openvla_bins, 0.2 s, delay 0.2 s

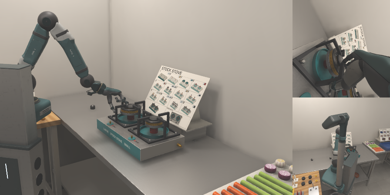R -144 55 1664, 43 90 2, 80 -39 45, 45, tips 17 6 125, 16 87 126, 6 45 63. Base. Camera 695, 1 -96 -29

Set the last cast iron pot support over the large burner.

128 127 128 128 128 128 144 127 124 128 128 132 128 128 127 132 128 128 128
